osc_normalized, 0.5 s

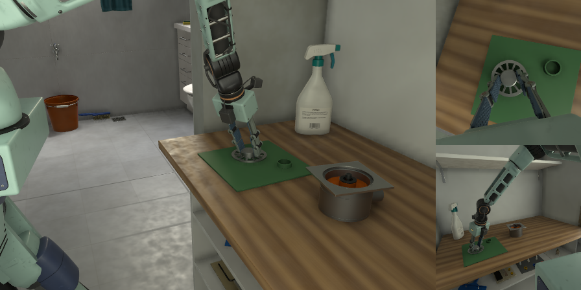R 575 308 35, 33 27 -91, 64 -77 0, 44. Camera 274 -663 449, 20 91 -37, 98 -22 -1

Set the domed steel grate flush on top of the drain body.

[0.034, -0.093, 0.182, 0.013, 0.001, -0.055, 0.49]
